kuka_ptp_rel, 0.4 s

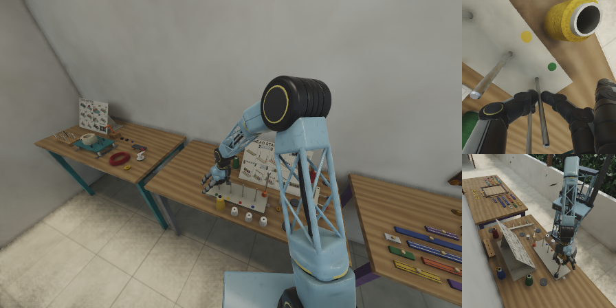R joints -11 35 17 111 -13 23 -81, 658 304 70, 15 16 -97, -45 89 8, 2, tips 0 -13 175, 30 105 172, 0 12 177, -30 95 176. Torso joints 488. Base. Camera 25 207 828, 77 3 -64, 3 -100 0

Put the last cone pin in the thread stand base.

PTP_REL {A1 -0.02, A2 0.42, A3 -0.20, A4 0.24, A5 -0.20, A6 -0.65, A7 0.03}
GRIP(0.0)
